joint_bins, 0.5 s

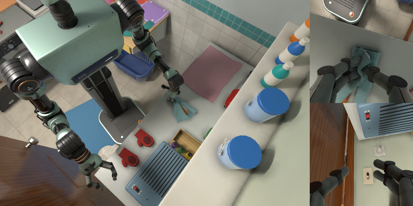R joints -4 12 137 7 -83 -81, 511 -260 1211, 77 0 -64, 0 100 0, 45, tips 0 -32 145, 12 31 146, -12 30 146. L joints -17 17 104 17 -87 -62, 325 319 907, 0 0 -100, -40 92 0, 0, tips 0 7 142, 12 -8 144, -12 -7 145. Torso joints 938. Base. Camera 617 -85 2033, -28 24 -93, 65 76 0

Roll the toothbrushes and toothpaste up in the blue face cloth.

128 127 128 128 128 128 92 128 128 128 128 128 128 128 128 128 128 131 127 131 129 126 0 128 128 128 128 128 128 128 128 128 128 128 128 128
